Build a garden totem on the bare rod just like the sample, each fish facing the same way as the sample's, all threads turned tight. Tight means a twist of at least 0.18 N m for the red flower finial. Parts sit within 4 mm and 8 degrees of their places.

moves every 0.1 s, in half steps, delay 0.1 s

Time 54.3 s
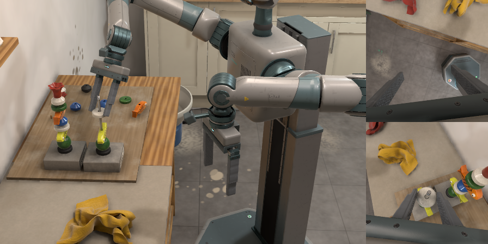C532 R431741639473585454414500551052e447663752 L529722531500600500461500592128e615655529

R503576503e483544488
R503550503
R503524503
hold
hold
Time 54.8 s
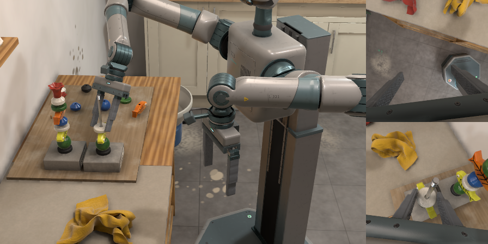C532 R431752639473585454414500551052e445669751 L529722531500600500461500592128e615655529

hold
hold
R500498502500500500520
hold
hold
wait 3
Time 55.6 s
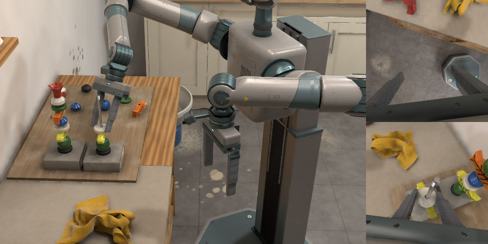C532 R431752639473585455414500551073e445669751 L530722531500600500461500592128e615655529

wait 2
R504498507
R516490531
R530480563
R534478597
R523484618498498500500e534504619
